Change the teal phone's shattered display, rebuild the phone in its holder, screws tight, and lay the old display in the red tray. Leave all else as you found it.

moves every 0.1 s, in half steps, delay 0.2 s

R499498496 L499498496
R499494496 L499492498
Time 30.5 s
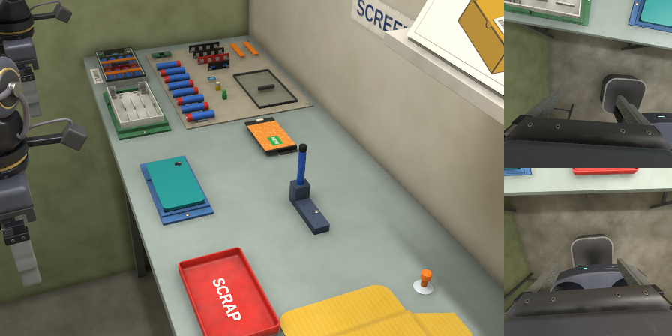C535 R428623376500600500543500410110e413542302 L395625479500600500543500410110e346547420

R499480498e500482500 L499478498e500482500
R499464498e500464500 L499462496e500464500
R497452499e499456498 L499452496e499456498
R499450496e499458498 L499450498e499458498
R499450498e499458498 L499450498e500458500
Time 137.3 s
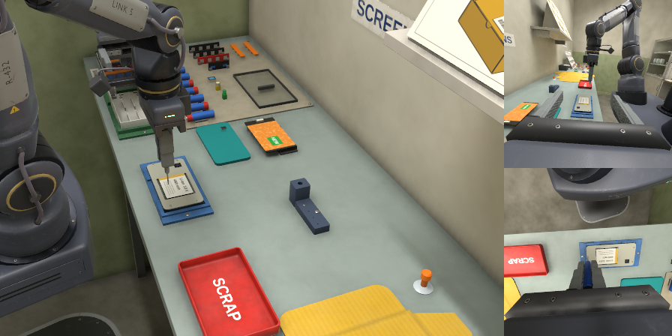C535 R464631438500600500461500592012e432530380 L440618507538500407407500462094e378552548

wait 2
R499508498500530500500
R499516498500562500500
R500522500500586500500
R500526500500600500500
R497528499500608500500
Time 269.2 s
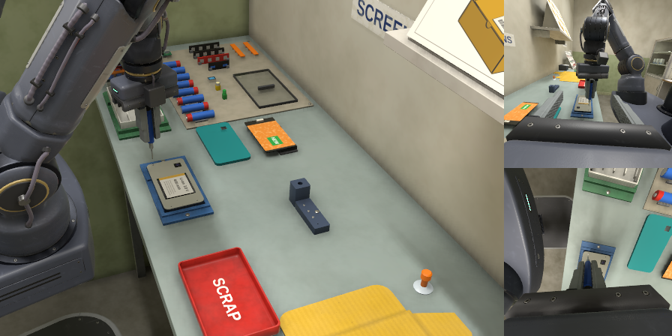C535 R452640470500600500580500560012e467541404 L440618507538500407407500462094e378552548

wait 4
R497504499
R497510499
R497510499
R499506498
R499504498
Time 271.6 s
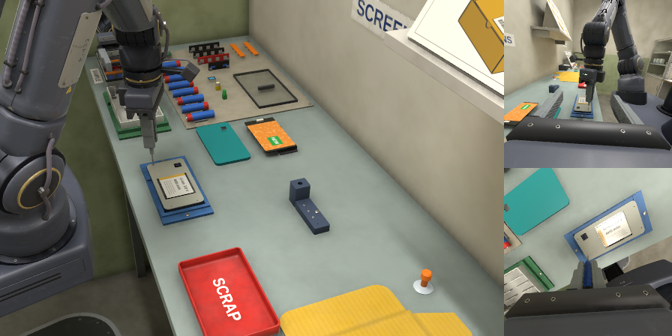C535 R451642470500600500474500403012e451532411 L440618507538500407407500462094e378552548

R497504499502620499500
R497504499500612500500
R497504499500588500500
R499504498500562500500e482496513
R499504498500552500500e467492519
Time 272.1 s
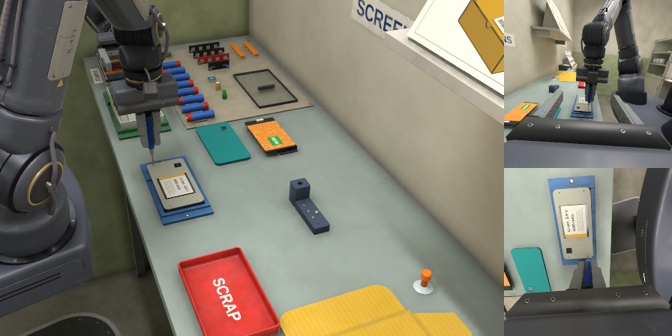C535 R451643470500600500403500476012e445530413 L440618507538500407407500462094e378552548

R497506499500548500500e444488532
R497504499500544500500e432488536
R499504498502528499500
R499504498
hold
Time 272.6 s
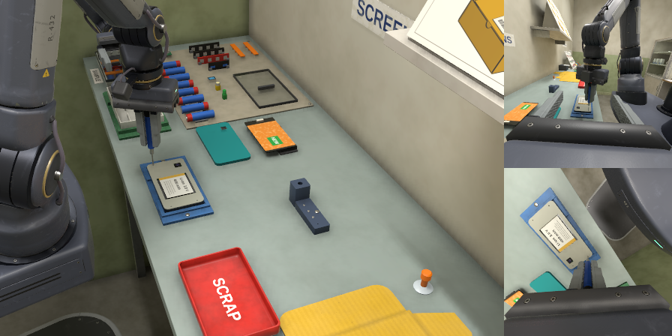C535 R451643470500600500402500521012e433528418 L440618507538500407407500462094e378552548

R499504498500500500500
R499504498500488500500e492500512
R499504498500446500500
R499504498500404500500
R499504498502384499500
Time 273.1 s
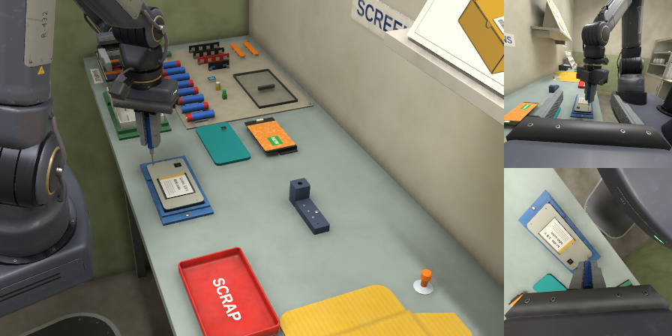C535 R451643470499600500401499514012e433527419 L440618508538500407407500462094e378552548

R499504498502382499500
R499504498500380500500
R499504498500380500500
R499504496501380502500
R499504496501380502500
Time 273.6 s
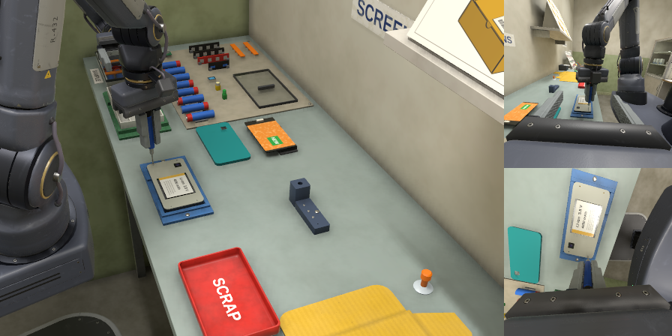C535 R451642470500600499440500420012e440529415 L440618508538500407407500462094e378552548

R499504496500382500500
R499504496500380500500
R499506496500382500500
R499506496500384500500
R499506496500380500500
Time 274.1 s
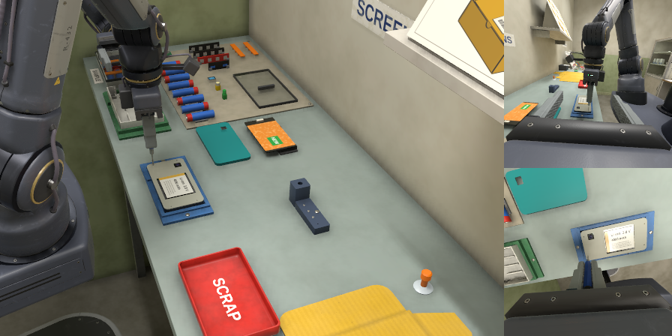C535 R451642470500600500546500411012e447530412 L440618508538500407407500462094e378552548

R499506498500382500500
R499506498500382500500
R499506498500382500500
R499506498500382500500
R499506498500382500500
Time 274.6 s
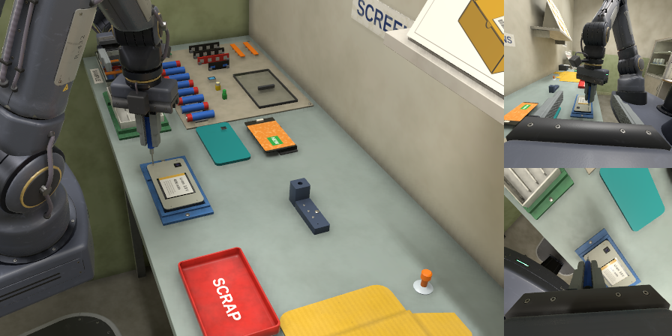C535 R451642470500600500600500502012e453533410 L440618507538500407407500462094e378552548

R499506496500382500500
R499506496500380500500
R499506496500380500500
R499506498500382500500
R499506498500380500500
